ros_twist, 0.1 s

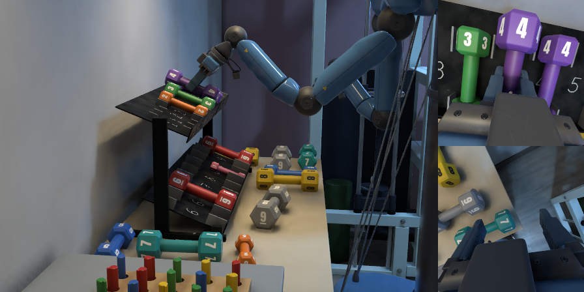R 371 -402 213, 47 -10 -88, -20 -98 0, 94. L 740 214 377, 67 4 -74, 6 -100 0, 28. Base. Camera 230 2139 587, 21 -96 -21, -98 -21 0

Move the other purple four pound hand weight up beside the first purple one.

right_twist: {linear: {x: 0.000, y: 0.000, z: 0.000}, angular: {x: 0.00, y: 0.00, z: 0.00}}
right_gripper: {position: 0.094}
left_twist: {linear: {x: 0.012, y: -0.004, z: -0.070}, angular: {x: 0.00, y: 0.00, z: 0.00}}
left_gripper: {position: 0.000}
cmd_vel: {linear: {x: 0.000, y: 0.000}, angular: {z: 0.00}}
